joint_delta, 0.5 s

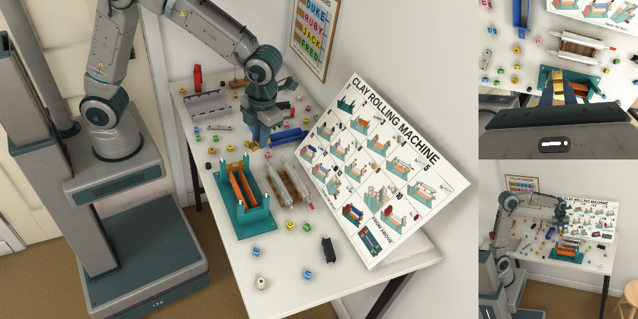R joints 34 17 -16 101 6 62 -61, 387 -344 160, 1 0 -100, 16 -99 0, 19. Torso joints 429. Camera 24 -932 796, 32 62 -72, 89 -46 0

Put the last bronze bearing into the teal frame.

R612571446417541524480481
